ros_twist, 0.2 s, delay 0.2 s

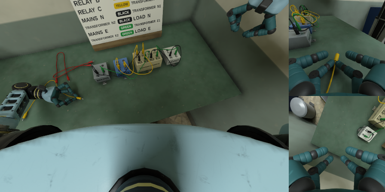R 460 -332 324, 0 0 -100, 68 73 0, 33, tips 19 -24 109, 19 24 109, -19 17 131, -19 -17 131. L 331 386 40, -2 -96 -29, -100 2 0, 32, tips 19 24 109, 19 -24 109, -19 -13 131, -19 3 126. Base. Head 0 68. Camera 111 1 592, 38 0 -93, 0 -100 0

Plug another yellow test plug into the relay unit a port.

right_twist: {linear: {x: 0.000, y: 0.000, z: 0.000}, angular: {x: 0.00, y: 0.00, z: 0.00}}
right_gripper: {position: 0.033}
right_thumb: {thumb_x: 0.000, thumb_y: 0.000, thumb_z: 0.000}
right_index: {index_x: 0.000, index_y: 0.000, index_z: 0.000}
right_middle: {middle_x: 0.000, middle_y: 0.000, middle_z: 0.000}
right_ring: {ring_x: 0.000, ring_y: 0.000, ring_z: 0.000}
left_twist: {linear: {x: 0.001, y: 0.000, z: 0.267}, angular: {x: 0.01, y: 0.00, z: 0.08}}
left_gripper: {position: 0.032}
left_thumb: {thumb_x: 0.000, thumb_y: 0.000, thumb_z: 0.000}
left_index: {index_x: 0.000, index_y: 0.000, index_z: 0.000}
left_middle: {middle_x: 0.000, middle_y: 0.000, middle_z: 0.000}
left_ring: {ring_x: 0.000, ring_y: 0.000, ring_z: 0.000}
cmd_vel: {linear: {x: 0.000, y: 0.000}, angular: {z: 0.00}}
head: {pan: 0.00, tilt: 0.00}
